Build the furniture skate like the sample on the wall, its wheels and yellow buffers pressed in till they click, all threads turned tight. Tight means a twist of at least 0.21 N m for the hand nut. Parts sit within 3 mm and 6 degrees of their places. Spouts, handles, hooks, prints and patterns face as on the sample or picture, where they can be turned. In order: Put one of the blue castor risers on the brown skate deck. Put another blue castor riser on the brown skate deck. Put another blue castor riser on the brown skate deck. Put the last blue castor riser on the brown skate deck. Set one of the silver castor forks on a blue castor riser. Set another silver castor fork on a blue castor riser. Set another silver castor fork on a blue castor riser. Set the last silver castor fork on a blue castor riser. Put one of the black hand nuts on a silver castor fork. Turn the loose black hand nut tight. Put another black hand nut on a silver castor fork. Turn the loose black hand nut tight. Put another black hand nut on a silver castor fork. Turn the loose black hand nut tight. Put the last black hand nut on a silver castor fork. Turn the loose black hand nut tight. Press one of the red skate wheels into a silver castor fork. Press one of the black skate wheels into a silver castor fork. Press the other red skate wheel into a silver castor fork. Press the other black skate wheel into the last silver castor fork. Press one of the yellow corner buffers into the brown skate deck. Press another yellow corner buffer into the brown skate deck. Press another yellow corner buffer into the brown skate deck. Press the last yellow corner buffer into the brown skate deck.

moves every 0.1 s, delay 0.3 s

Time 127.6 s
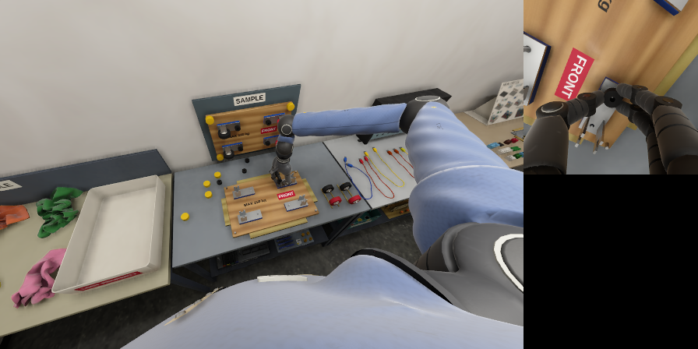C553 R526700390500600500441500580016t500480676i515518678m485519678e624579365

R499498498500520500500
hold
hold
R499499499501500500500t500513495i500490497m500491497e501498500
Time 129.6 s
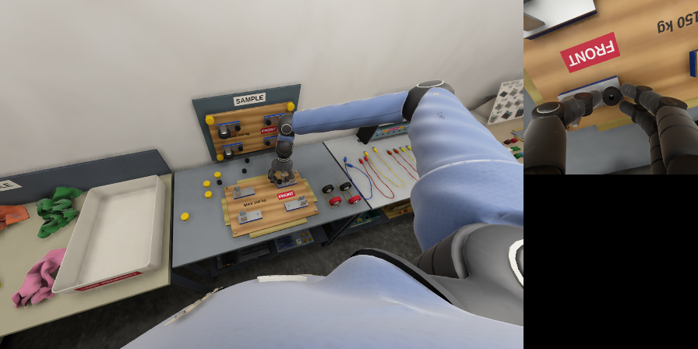C553 R527699391500600500400500501028t500474676i515525678m485525678e622569368

R499499499500455500500
R498498500500456500500e501498500
R499499499500455499500
R498498499500454499500
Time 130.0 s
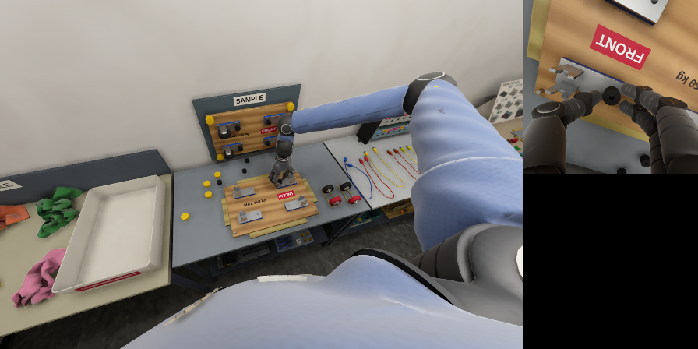C553 R527699391500600500424500435029t500474677i515525678m485525678e621565370

R498498499500453500500
R498499499500453500500e496489503
R498498499500452500500
R498498499500451499500
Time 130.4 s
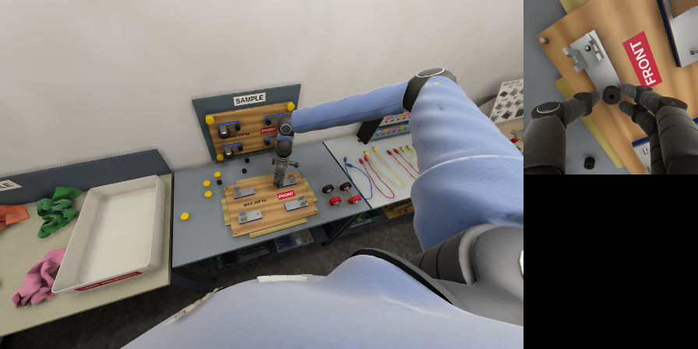C553 R526698391500600500482500402029t500473677i515525678m485525678e619563370

R499499498500451499500e496490503
R499499498500451500500
R499499498500450500500e495488503
R498499498500450500500
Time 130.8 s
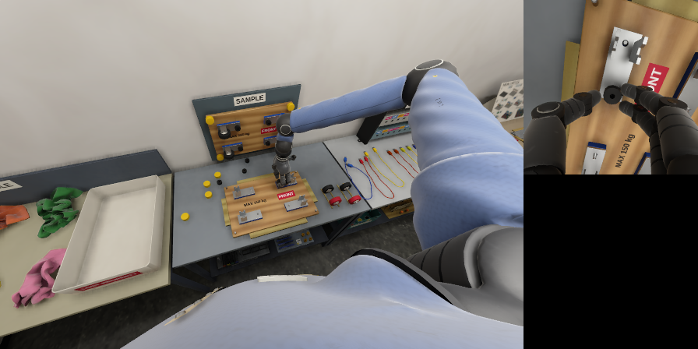C553 R526699391500600500552500415029t500473677i515525678m485525678e617558372

R499499498500450499500
R499500498500451500500e492489504
R499501498500451500500
R499500498500450500500
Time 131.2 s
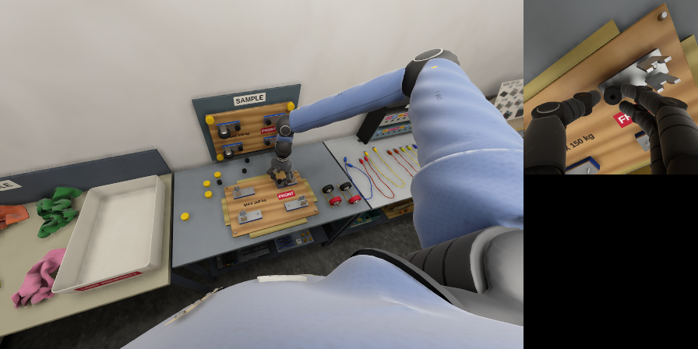C553 R526699391500600500596500474029t500473677i515525678m485525678e614553374

R500500498500450500500
R500500498500450500500e492486503
R500500498500451499500
R500499498500464499500
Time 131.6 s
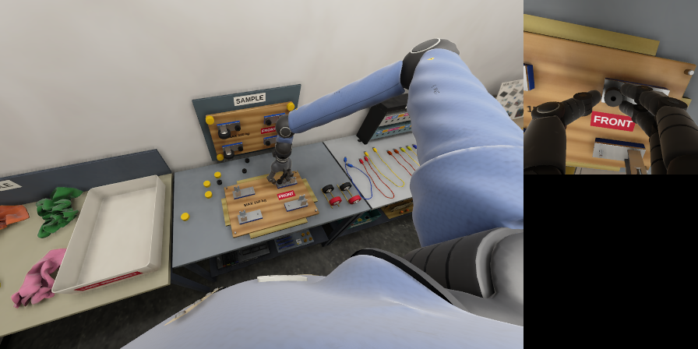C553 R526700390500600500588500547029t500473677i515525678m485525678e610547375

R500499499500483500500
hold
hold
Rt500501500i500499500m500499500
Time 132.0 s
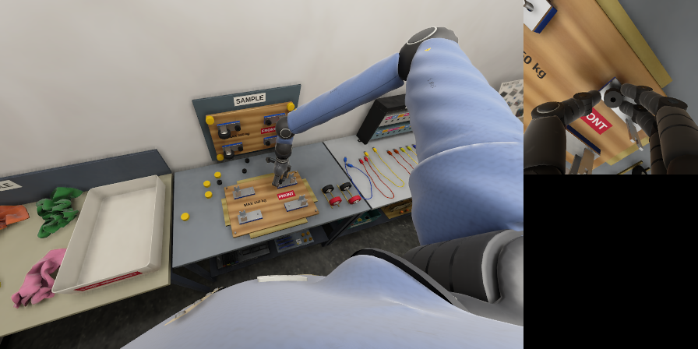C553 R526700390500600500546500589029t500473677i515525678m485525678e606542377

R499499499500501500500t500505500i500495500m500494500e503507499
R499498499500503500500e506511498
R499498499501507500500t500505500i500495500m500494500e512516496
R499498499501513500500t500505500i500494500m500500499
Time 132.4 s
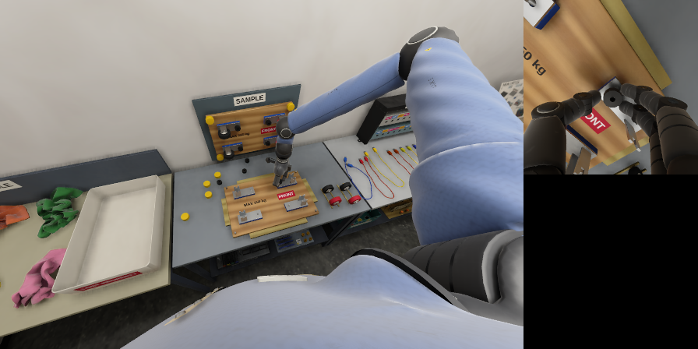C553 R526700390500600500545500589028t500474677i515524678m485524678e606542377

R499499498500524500500t500500499
R498499499500535500500t500504498i500497499m500494498
R499499499500543500500t500509496i500493497m500489497
R499499499500547500500t500516494i500490495m500484495
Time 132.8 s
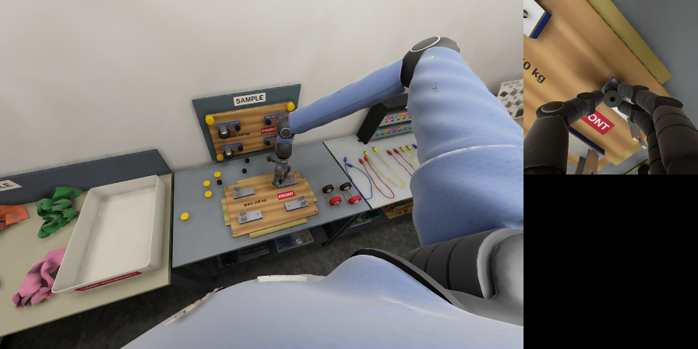C553 R526700390500600500558500581020t500478677i515519679m485522679e610546375

R499499498500548501500t500517494i500488495m500484495e508514496
R499499498500548501500
R500499498500548500500
R500499498500549500500
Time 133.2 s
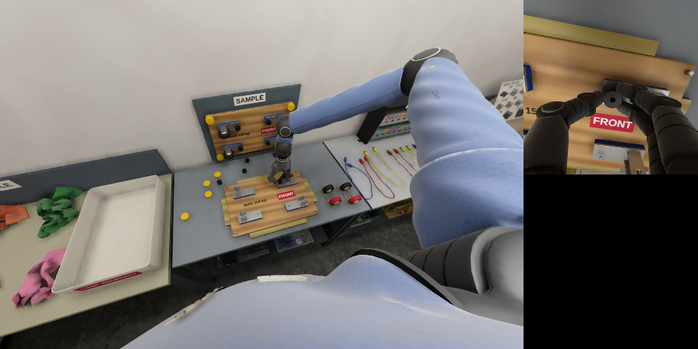C553 R526700391500600500596500529016t500480676i515518678m485520678e613552374

R499499498500549500500e505512497
R499499498500549500500
R499499497500549500500
R499499497500549500500e506513496
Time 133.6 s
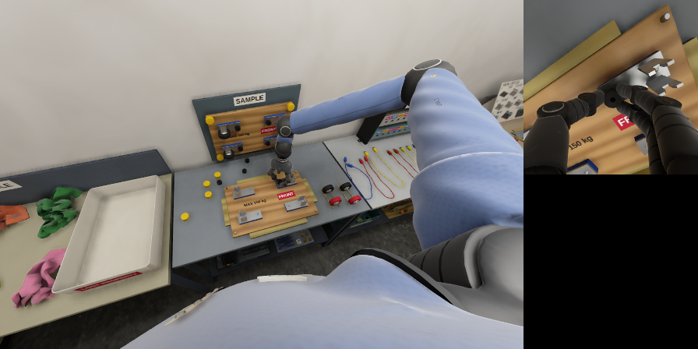C553 R526701391500600500591500458016t500480676i515518678m485520678e616558372

R499499497500548500500
R499499498501548500500
R499499498501548501500e504507497
R499499498500546501500e501502499
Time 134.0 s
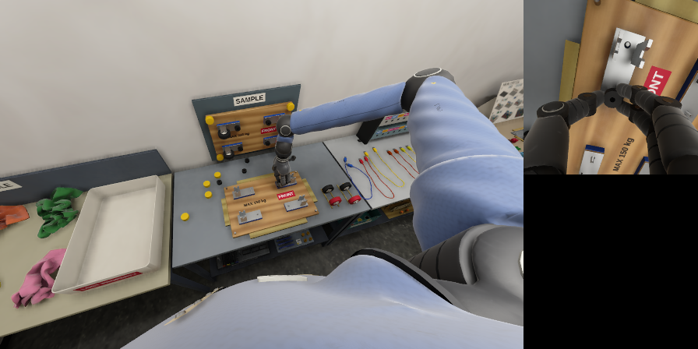C553 R526701391500600500539500408016t500480676i515517678m485520678e618563371

R499499498500545500500
R498499498500547500500
R498499498500548501500e505510496
R498499498500548501500
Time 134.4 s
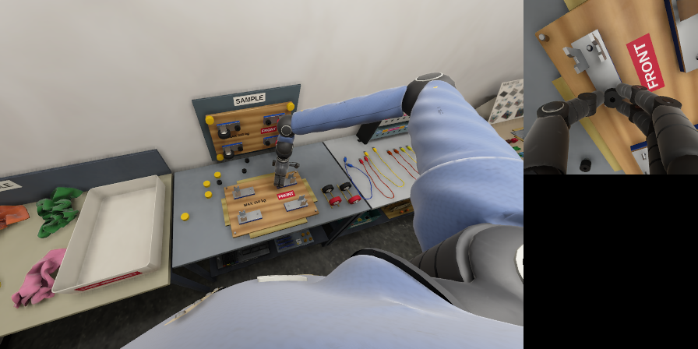C553 R527701391500600500470500405016t500480676i515517678m485520678e620565370

R498499498500549500500
R498499498500549500500e502511497
R498499498500548500500
R498499498501548500500
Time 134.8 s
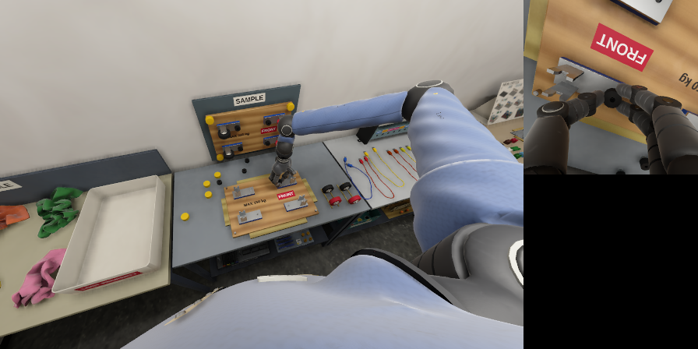C553 R527701391500600500414500449016t500480676i515517678m485519678e622569368

R498499499501549501500e503510496
R498499499500549501500
R498499499500549501500
R498499499500549500500e502509497
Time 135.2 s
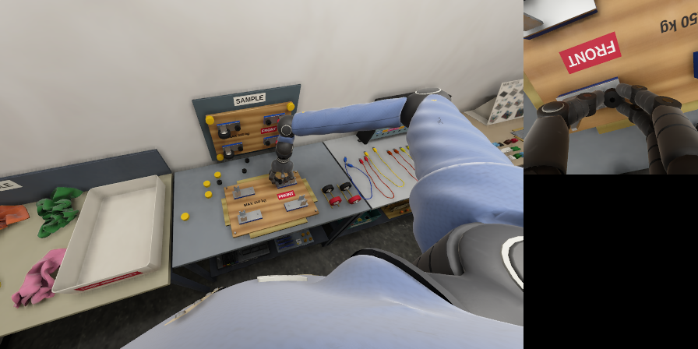C553 R527701391500600500402500519016t500480676i515517677m485520678e623574367

R498499499500548500500
R498499499500548500500
R499499499501549500500e503510496
R499499499501540500500
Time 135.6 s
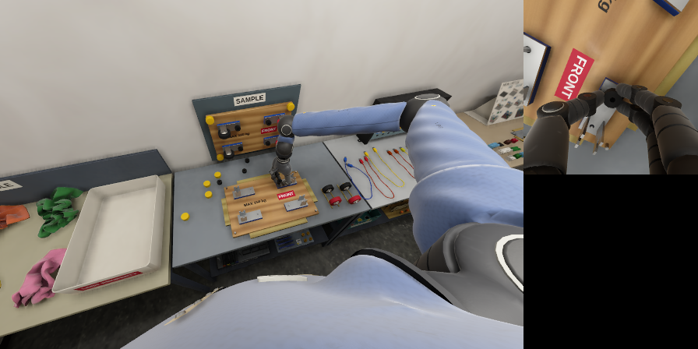C553 R526701390500600500440500580016t500480676i515517677m485520678e624578366

R500499499500520500500
R500499499
hold
hold
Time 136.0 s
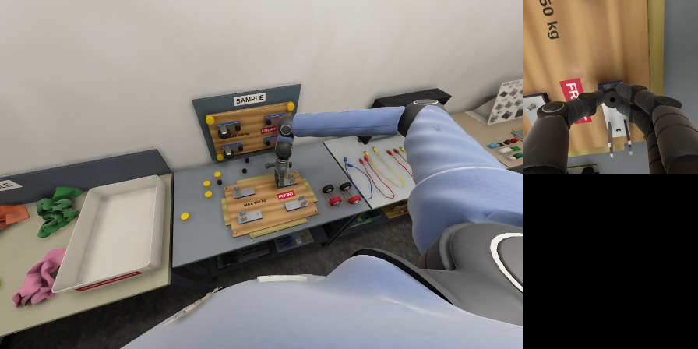C553 R526701390500600500498500600016t500480676i515517678m485520678e624581365

R500500499501500500500t500509497i500494498m500492498
Rt500501500i500499500m500499500
R500500499500498500500t500499500i500501500m500501500
R500499499500494500500t500497500i500503500m500502500
R500498499500483500500t500496500i500504500m500504500
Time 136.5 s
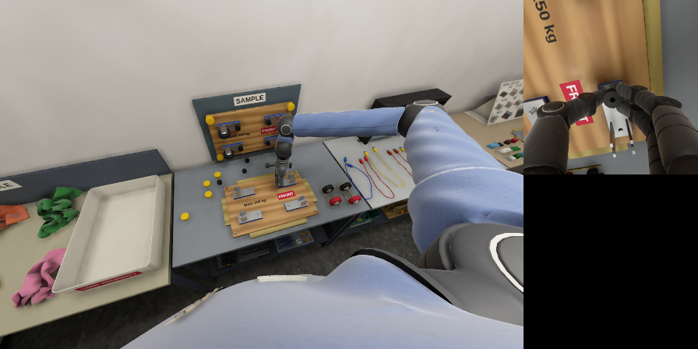C553 R526701390500600500500500600016t500480676i515517678m485520678e625582364

R500497499500472500500t500496500i500504500m500504500e500492502
R500497499500462499500m500504500
R500496499500455499500i500503500m500502500
R500496499500453500500e500490502
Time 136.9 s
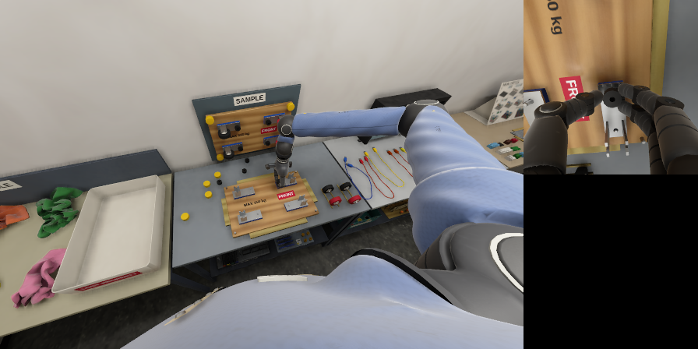C553 R526700390500600500483500599023t500476677i515521678m485523679e625581364

R500497499500453500500
R500497500500452500500i500501500m500499500
R499497500500452500500
R499497500500453499500e497489504
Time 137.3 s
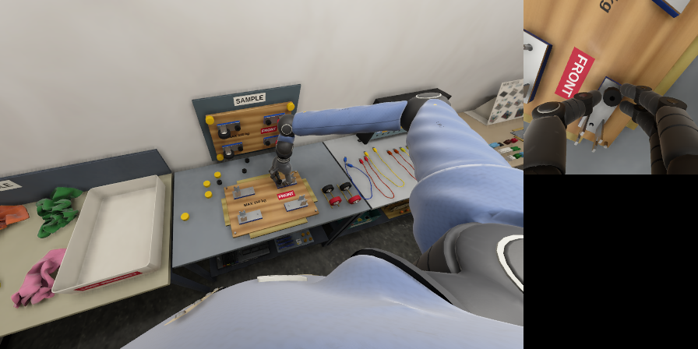C553 R527700390500600500426500567028t500474677i515524678m485526679e624577366

R499498500500453499500
R499497500500453499500
R500498499500453500500
R499498500500452500500e498489503
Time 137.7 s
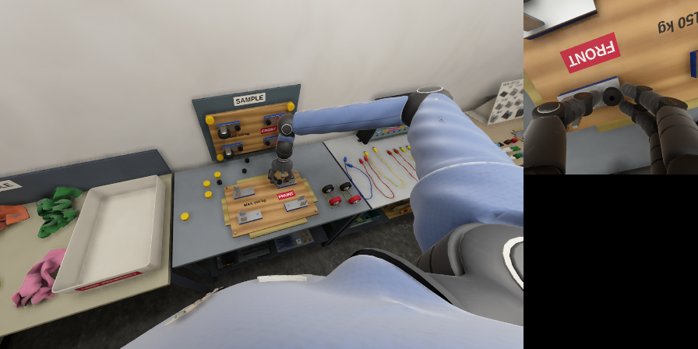C553 R526699391500600500400500501028t500474677i515525678m485525679e623573367

R499498500500452499500
R498498500500453499500
R498498500500453500500
R499499499500453500500e496490503
